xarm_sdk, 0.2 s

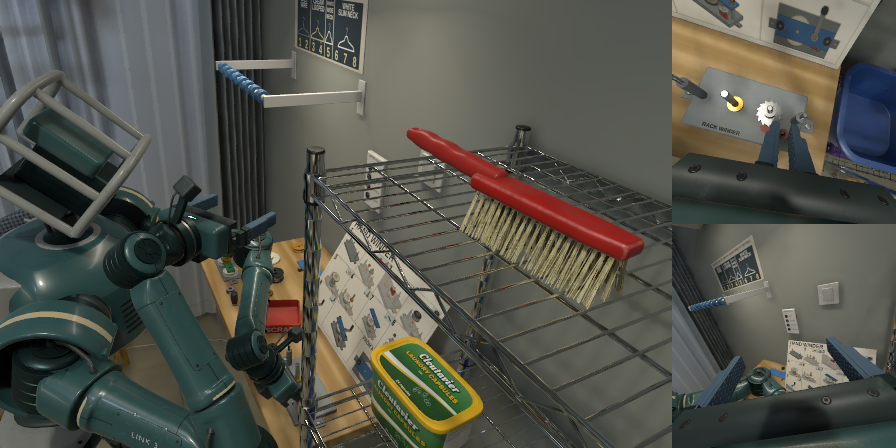R 325 -84 500, 63 77 -7, 77 -63 0, 110. L 433 -87 57, 51 18 -84, 33 -95 -1, 13. Base. Camera 332 -787 850, 19 86 -47, 98 -19 5
right.set_servo_cartesian([325.0, -83.9, 499.5, -179.6, -86.0, 50.3])
right.set_gripper_position(850)
left.set_servo_cartesian([433.2, -86.9, 57.4, -179.7, -32.9, 18.9])
left.set_gripper_position(98)
base.move(0.0, 0.0, 0.0)

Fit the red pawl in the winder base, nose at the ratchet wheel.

left.set_servo_cartesian([433.4, -87.0, 51.7, -179.6, -32.8, 18.9])
left.set_gripper_position(0)
base.move(0.0, 0.1, 0.0)
